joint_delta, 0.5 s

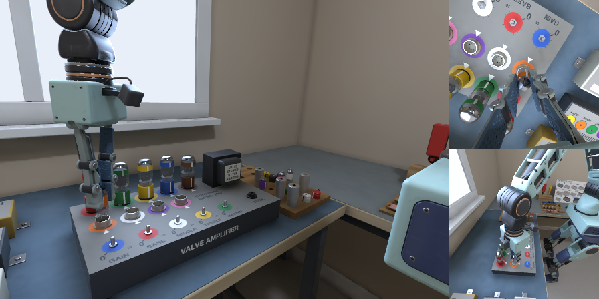R joints -24 44 17 92 -15 46 3, 467 322 120, -1 1 -100, -70 72 1, 19. Torso joints 388. Base. Camera 51 382 297, 76 -60 -24, -61 -79 5

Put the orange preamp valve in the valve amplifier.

R486511479493515490561489 B500500500
